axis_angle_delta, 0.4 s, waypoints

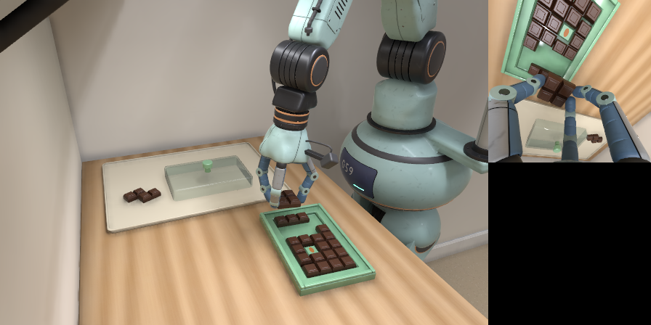R 399 163 89, 10 2 -99, 99 -7 10, 34, tips 0 -50 147, 9 8 147, -11 8 146. Base. Camera 670 684 484, -32 -82 -48, -94 35 2

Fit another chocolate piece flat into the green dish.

position: -0.8 2.4 -4.0; rotation: -0.18 0.98 0.02 3.7; gripper: 1.9; thumb: 0.0 1.3 -0.1; index: -0.2 -0.8 -0.2; middle: 0.3 -0.8 -0.3
base: 0.0 0.0 0.0
